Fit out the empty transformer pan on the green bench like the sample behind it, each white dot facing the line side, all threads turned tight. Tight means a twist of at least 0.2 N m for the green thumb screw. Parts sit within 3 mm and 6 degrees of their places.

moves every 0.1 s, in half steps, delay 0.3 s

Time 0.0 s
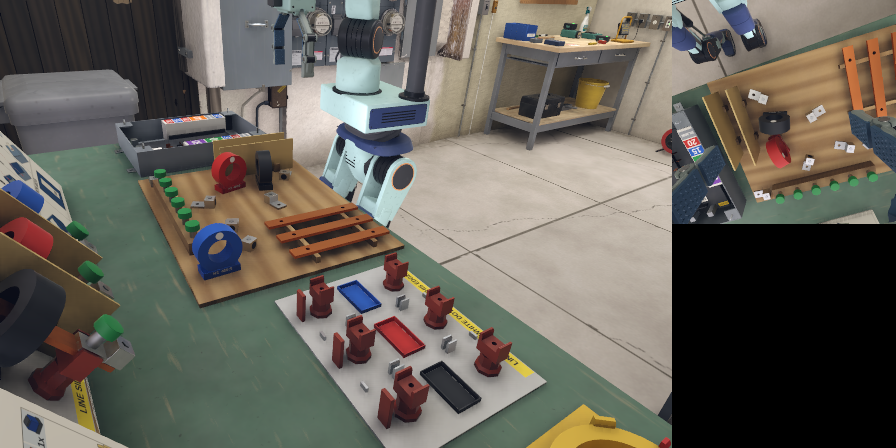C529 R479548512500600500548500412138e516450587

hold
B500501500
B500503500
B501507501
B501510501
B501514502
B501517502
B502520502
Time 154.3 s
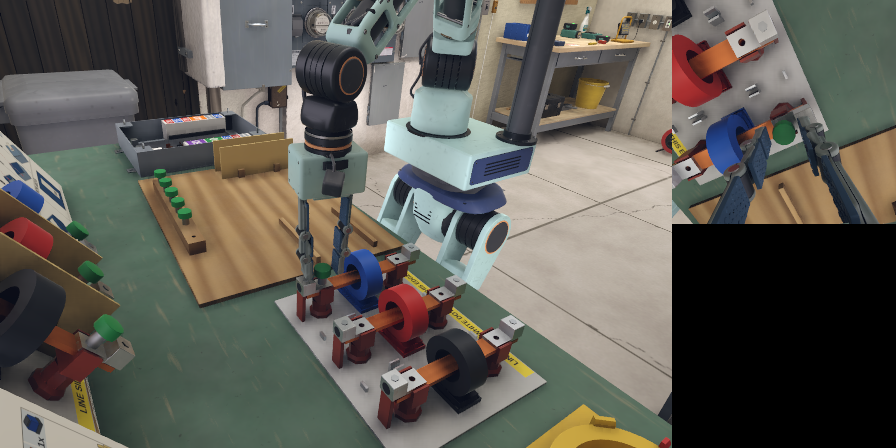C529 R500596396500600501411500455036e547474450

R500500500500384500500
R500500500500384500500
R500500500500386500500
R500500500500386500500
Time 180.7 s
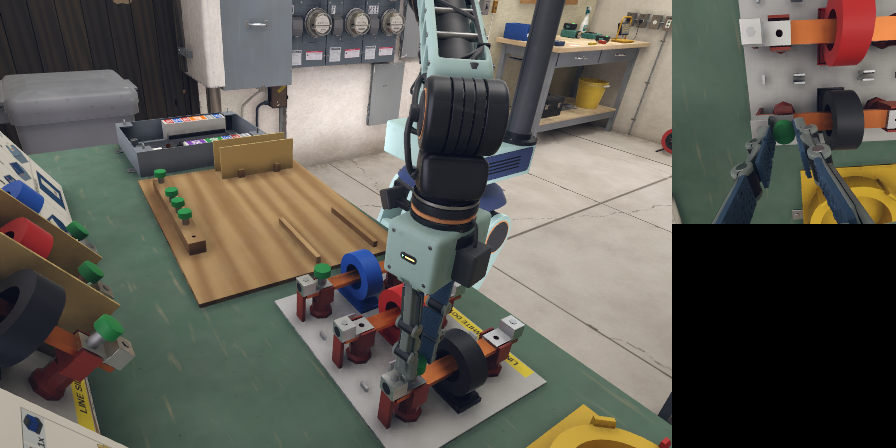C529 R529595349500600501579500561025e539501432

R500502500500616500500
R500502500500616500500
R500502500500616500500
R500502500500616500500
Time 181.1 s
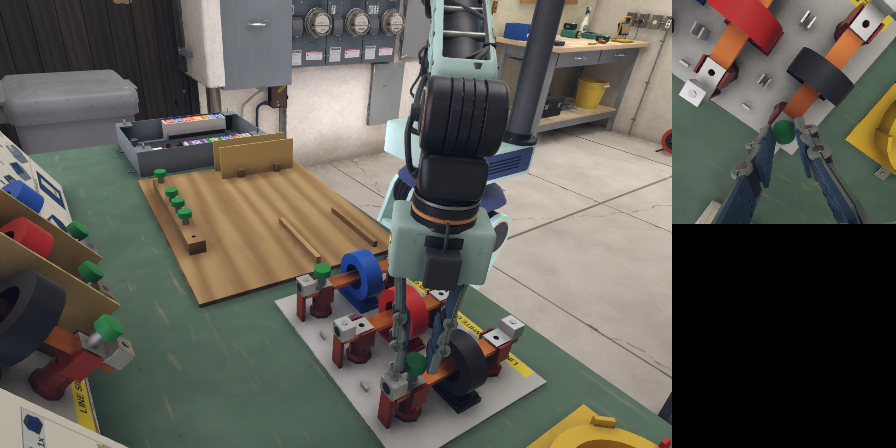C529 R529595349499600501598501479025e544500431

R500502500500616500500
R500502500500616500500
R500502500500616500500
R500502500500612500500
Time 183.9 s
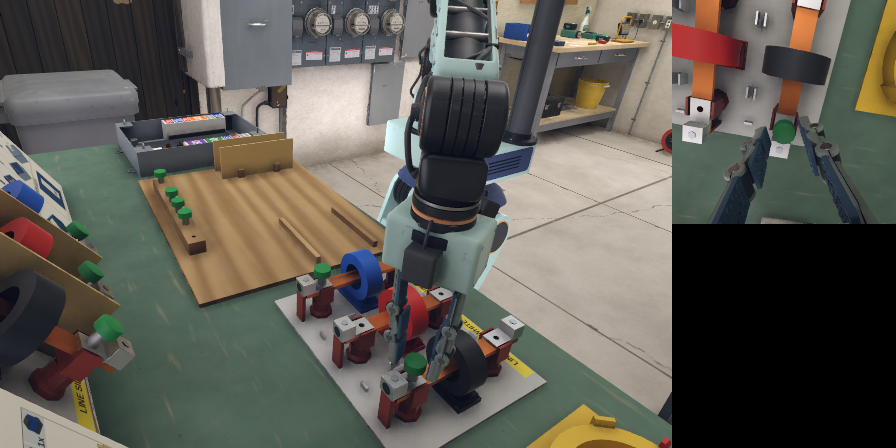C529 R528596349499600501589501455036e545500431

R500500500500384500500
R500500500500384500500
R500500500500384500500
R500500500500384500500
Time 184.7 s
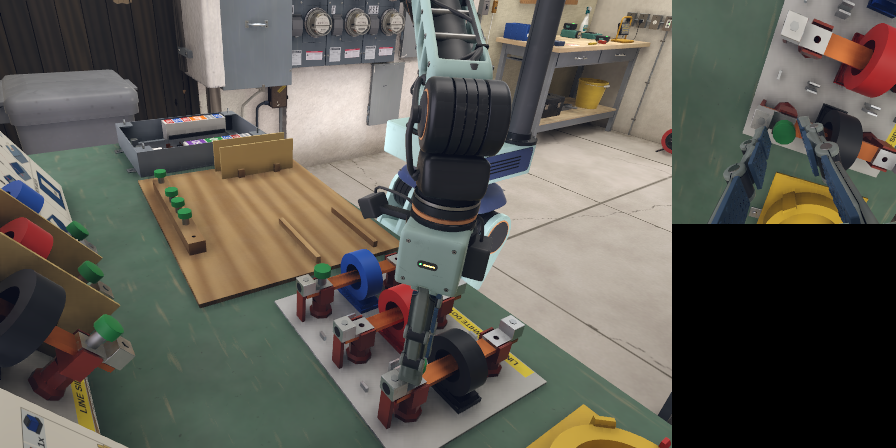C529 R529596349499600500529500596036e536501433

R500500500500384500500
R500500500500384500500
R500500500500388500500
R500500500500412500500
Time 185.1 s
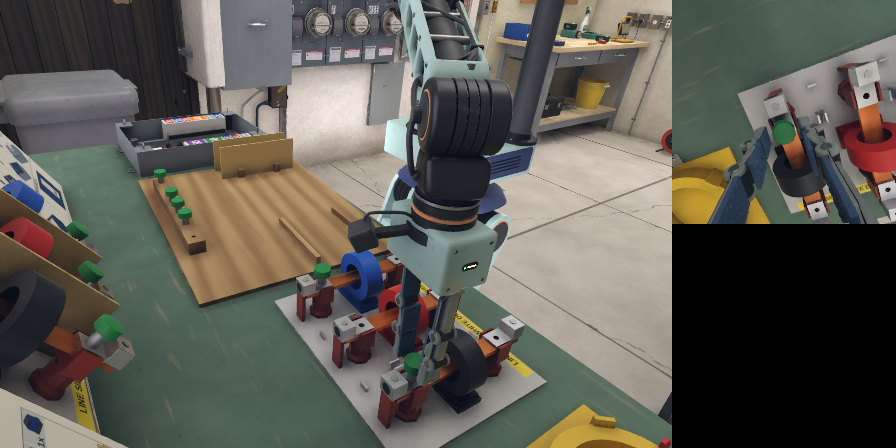C529 R529596349499600501447499584036e532503434

R500500500500442500464
R500500500500470500500
hold
hold
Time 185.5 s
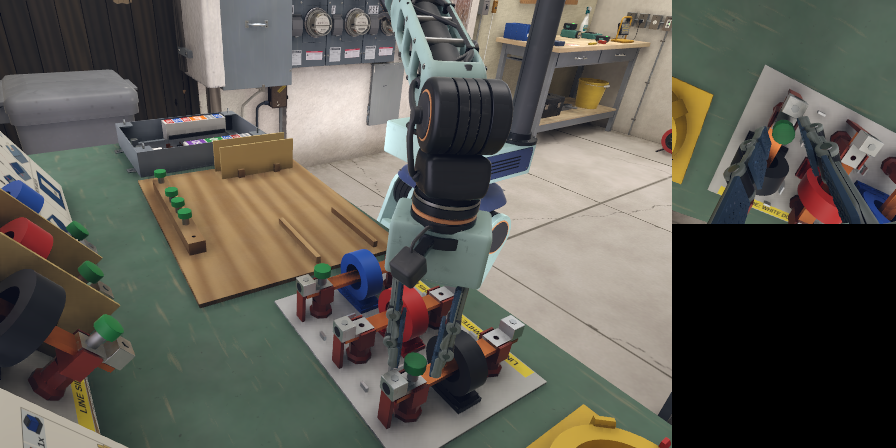C529 R529596349499600501403499523036e529505434

hold
hold
R500500500500506500500
R500502500500536500500
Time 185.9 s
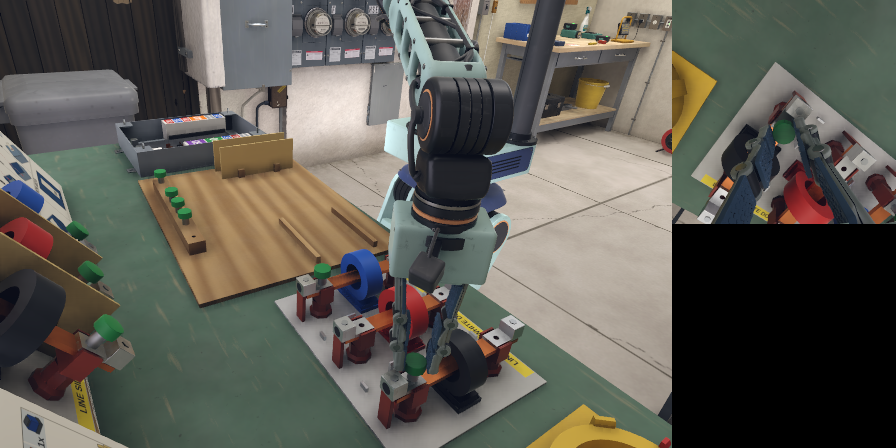C529 R529596349499600501400499509025e529506434

R500502500500572500500e504498500
R500502500500598500500
R500502500500608500500
R500502500500614500500
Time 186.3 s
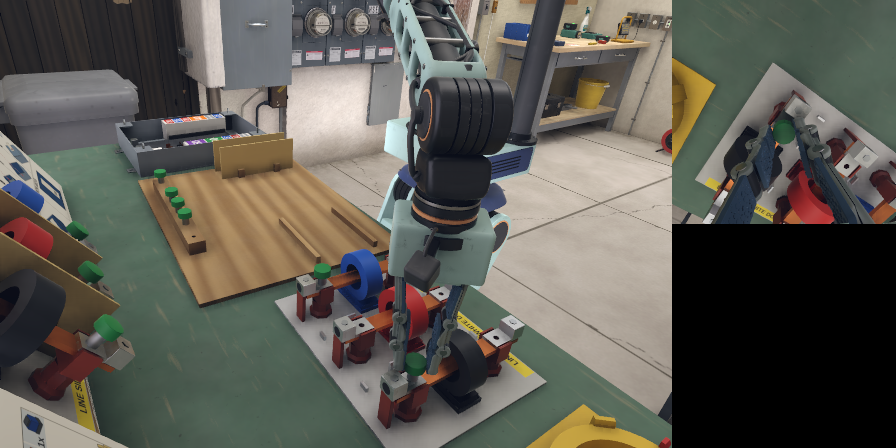C529 R529596349499600501402499520025e529505434

R500502500500616500500
R500502500500618500500
R500502500500616500500
R500502500500616500500
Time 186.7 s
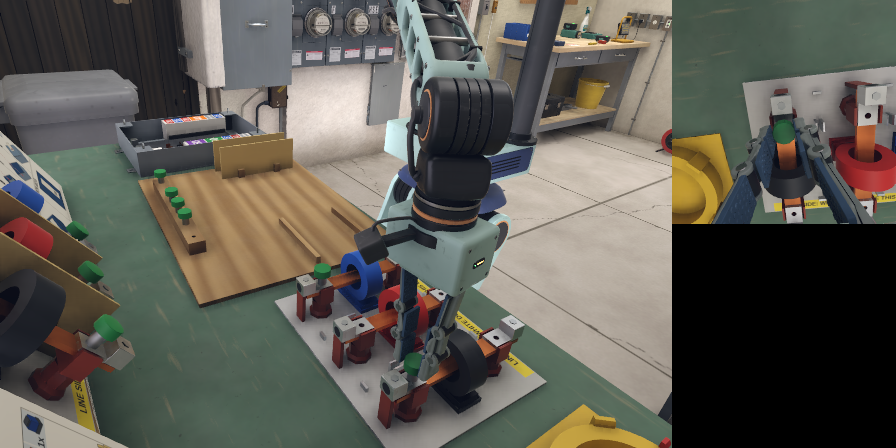C529 R529596349499600501444499583025e532504434

R500502500500618500500
R500502500500618500500
R500502500500616500500
R500502500501616502500
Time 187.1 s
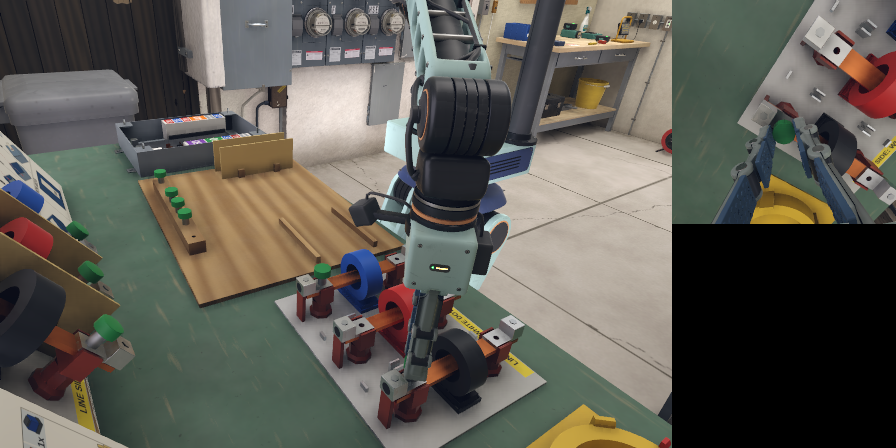C529 R529596349499600501527500596025e536502433

R500502500501618502500
R500502500500616500500
R500502500500614500500
R500502500500618500500
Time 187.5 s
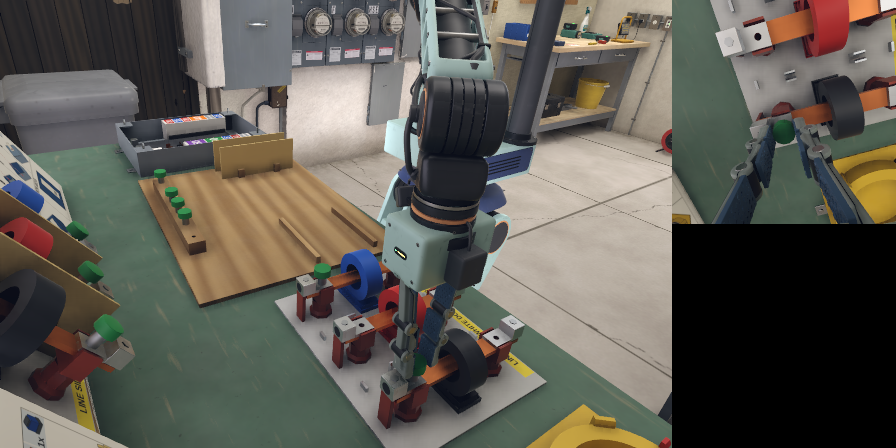C529 R529596349499600500591500542025e540501432

R500502500500618500500
R500502500500616500500
R500502500500614500500
R500502500500616500500
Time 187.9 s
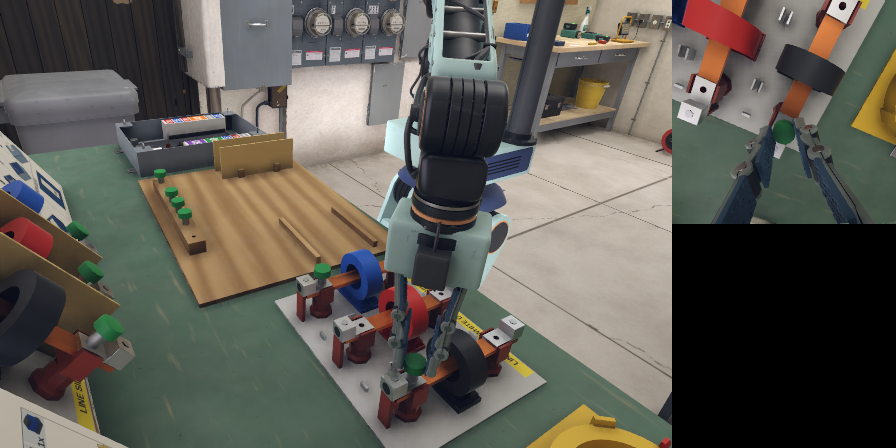C529 R529596349499600500591501457025e545500431

R500502500500618500500
R500502500500616500500
R500502500500612500500
R500502500500588500500
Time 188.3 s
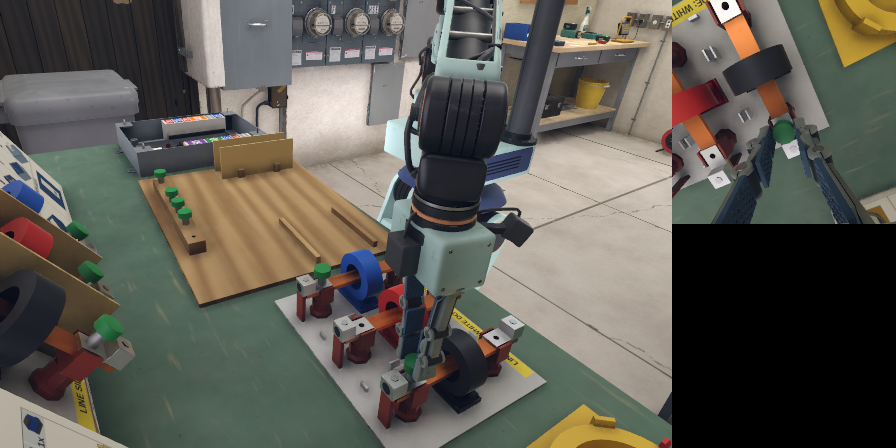C529 R529595349499600500526500403025e549500430

R500502500500558500500
R500502500500530500500
hold
hold
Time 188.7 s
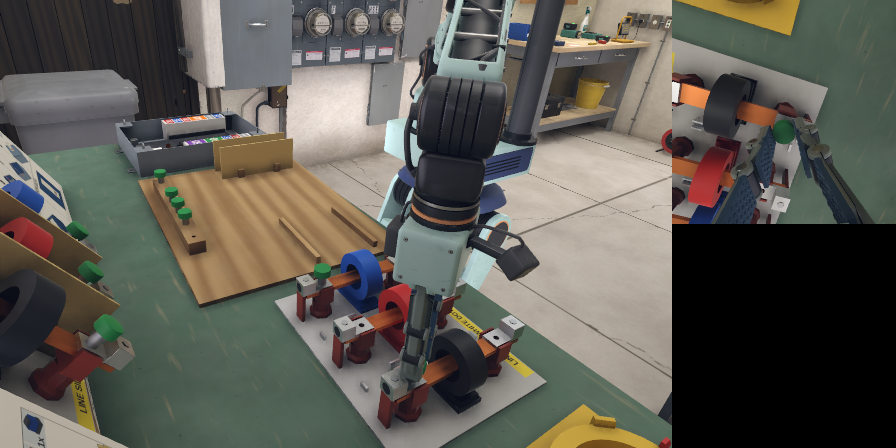C529 R529595349499600500451500413025e553500430

R500502500500498500511
hold
hold
R499498498500500500500
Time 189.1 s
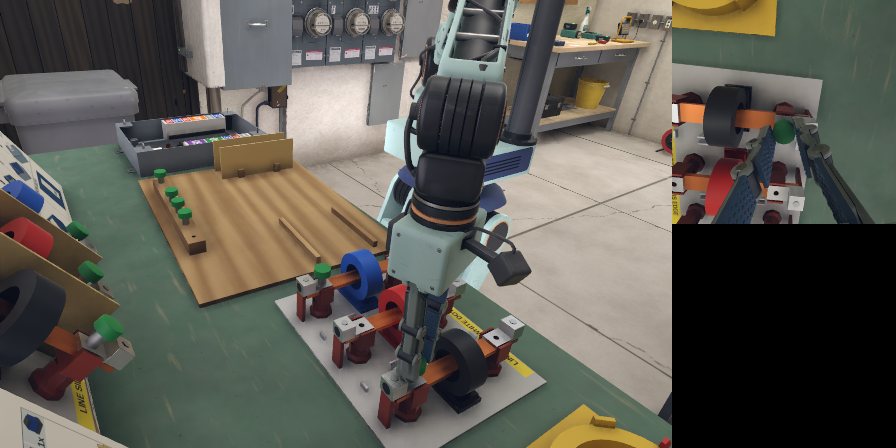C529 R529595349499600500439500421025e554500429

R499498498500494500500
R500500500500464500500
R501500502500430500500
R500500500500406500500
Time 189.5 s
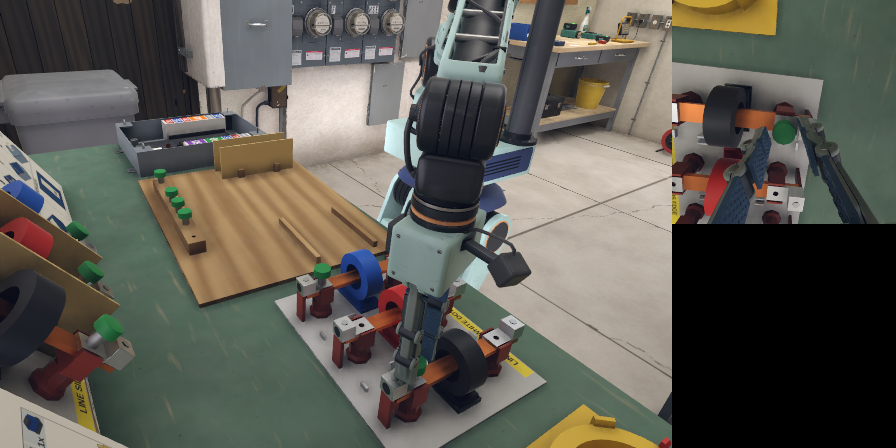C529 R529596349499600500440500420036e554500429

R499500498500392500500
R500500500500386500500
R498500501500382500500
R500500500500384500500
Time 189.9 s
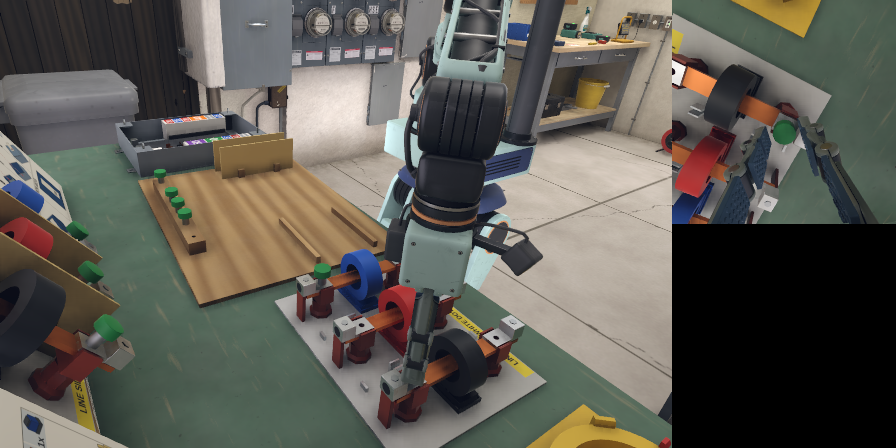C529 R529596349499600500481500402036e551500430

R500500500500384500500
R500500500500384500500
R500500500500384500500
R500500500500384500500
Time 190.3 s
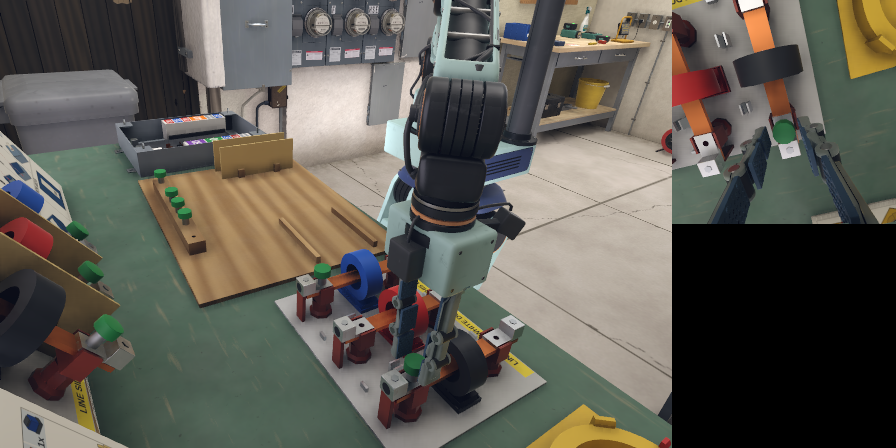C529 R529596349499600500562501421036e547500431

R500500500500382500500
R500500500500384500500
R500500500500386500500
R500500500500384500500
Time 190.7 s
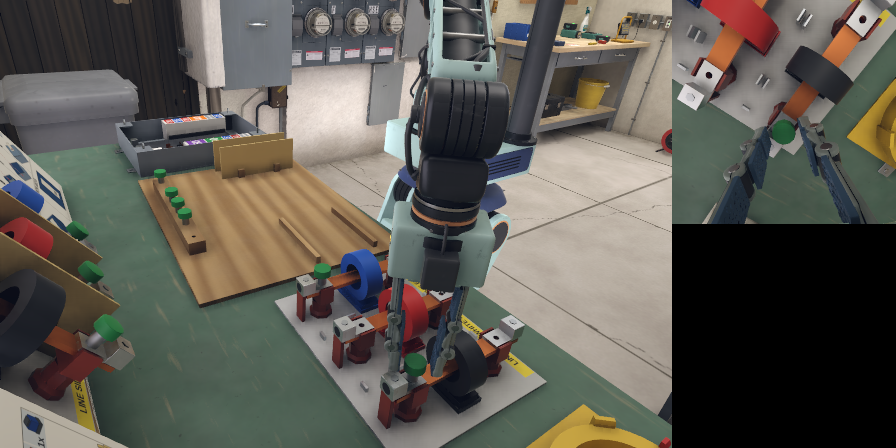C529 R529596349499600500600501496036e542500432

R500500500500384500500
R500500500500384500500
R500500500500384500500
R501500502500384500500
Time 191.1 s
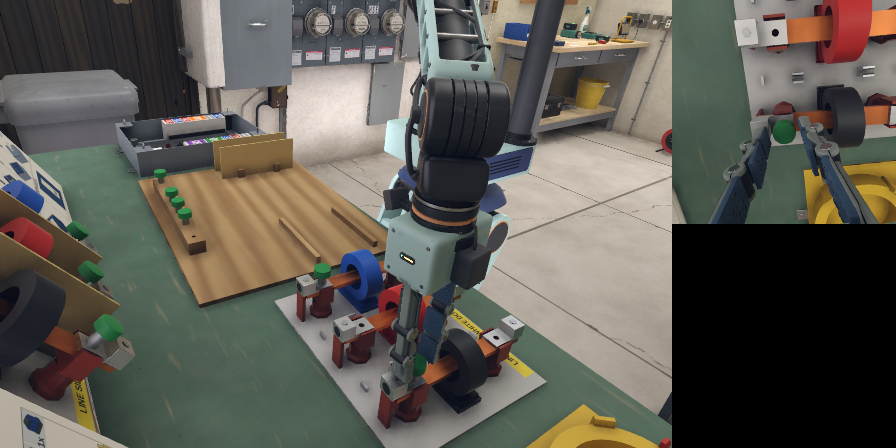C529 R529596349499600500567500574036e538501433

R500500500500386500500
R500500500500384500500
R499500498500384500500
R500500500500384500500
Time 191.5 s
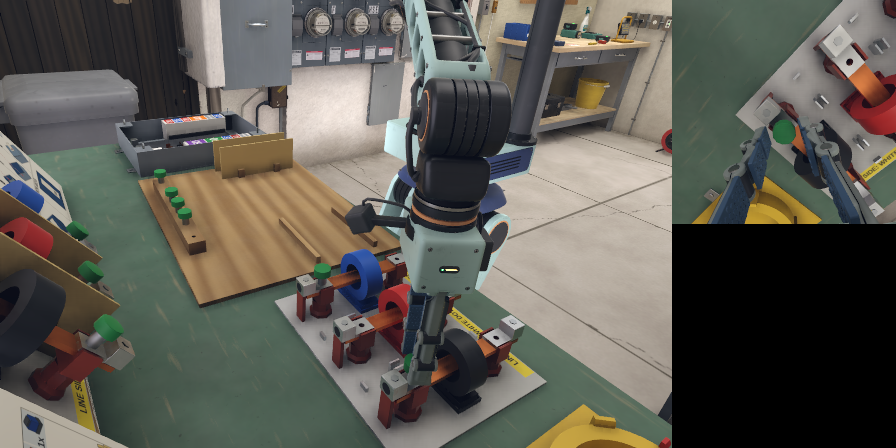C529 R529596349499600500488499599036e534503434

R500500500500390500500
R500500500500412500500
R500500500500442500464
R498502501500470500500
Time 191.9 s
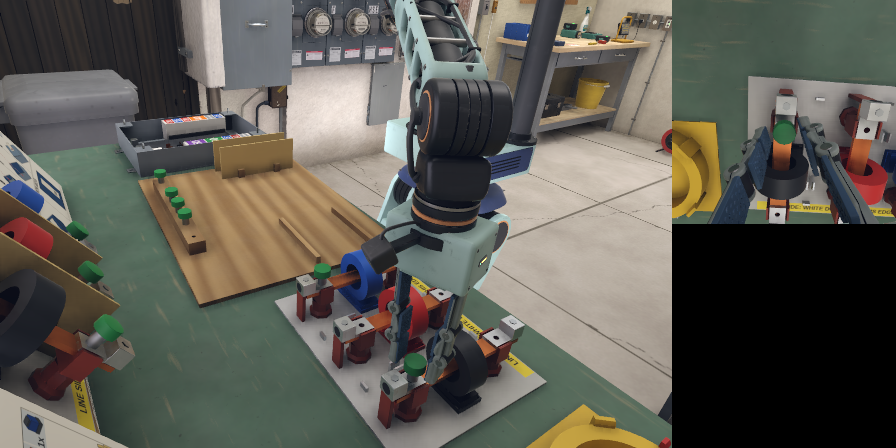C529 R529596349499600501417499555036e530505434

hold
R500500500
hold
hold
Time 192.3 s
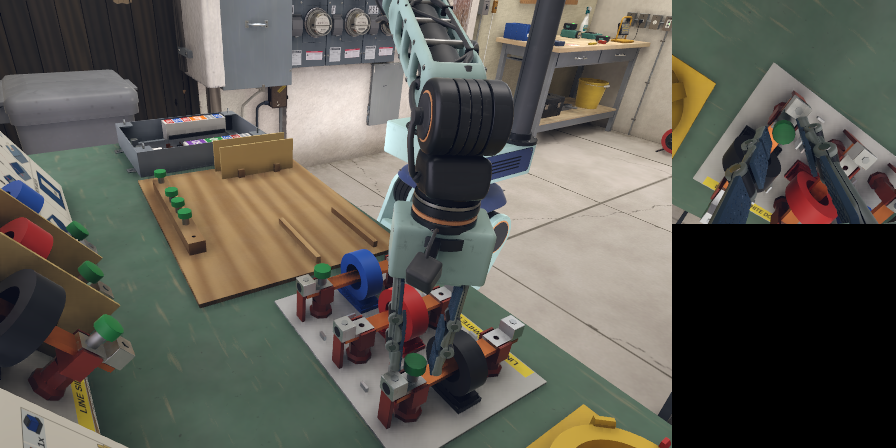C529 R529596349499600501401499510029e528506434

R500500500500506500500
R500500500500536500500
R500500500500570500500
R500500500500596500500
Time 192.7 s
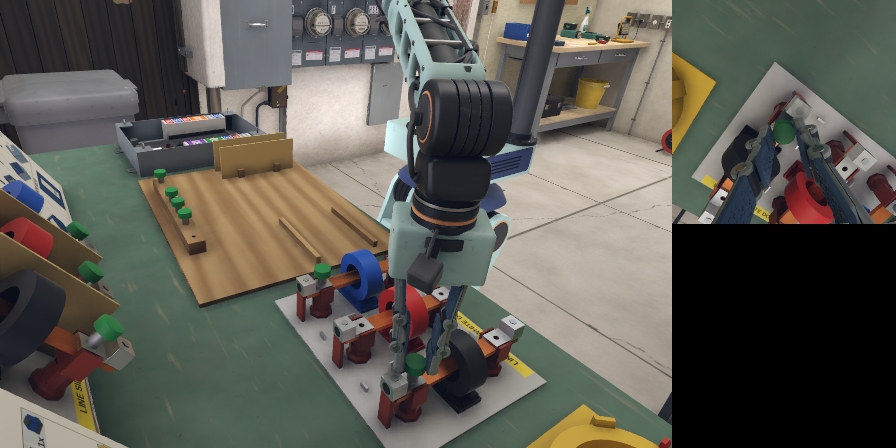C529 R529596349499600501401499510025e528506434

R500500500500610500500
R500500500500616500500
R500500500500618500500
R500500500500618500500
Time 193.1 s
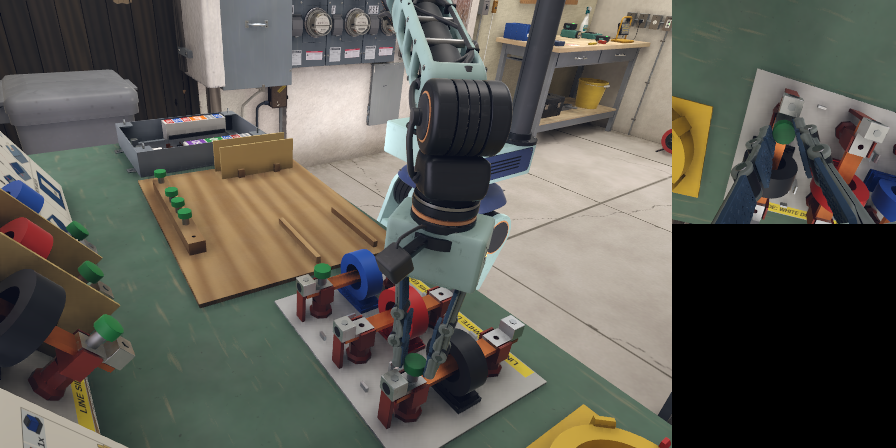C529 R529596349499600501415499553025e530505434

R500500500500616500500
R500500500500616500500e512494497
R500500500500618500500
R500500500500616500500
